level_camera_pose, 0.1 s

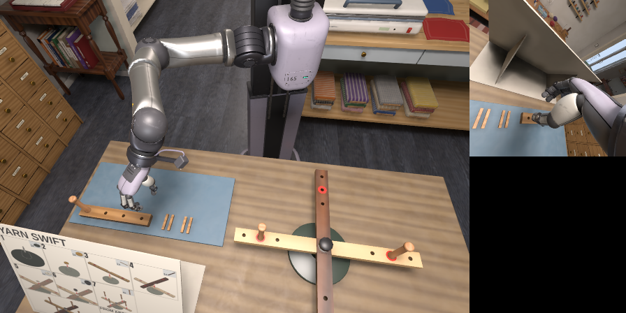R -244 554 260, 1 100 0, -67 0 -74, 34, tips 13 16 105, 20 62 106, 6 62 106, -9 34 56. Base. Camera 756, -4 83 56, 100 5 0
R439639315501600500433500426034t500500500i500500500m500500500r500500500 B500500500

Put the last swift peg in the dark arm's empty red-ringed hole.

R420639319500600499422500438033
